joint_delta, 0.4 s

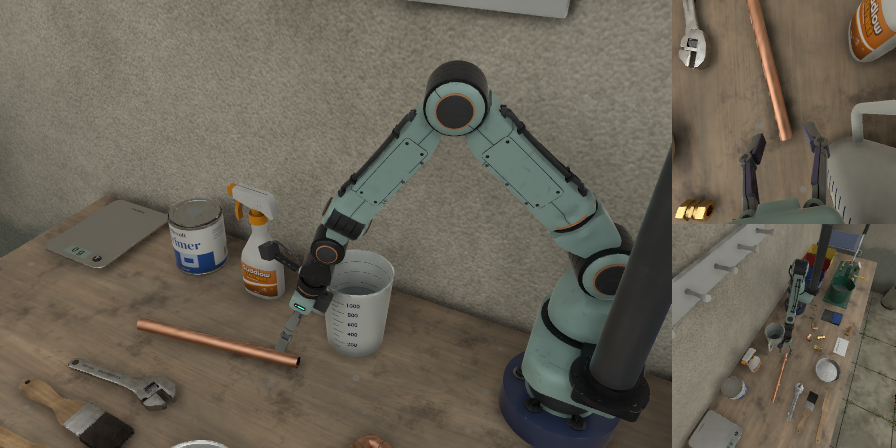R joints -21 40 -7 114 -2 6 7, 409 109 954, 34 6 -94, 18 -98 0, 49. Camera 42 656 1605, 38 -74 -56, -89 -46 0

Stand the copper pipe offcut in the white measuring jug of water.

R503528501486498486501500
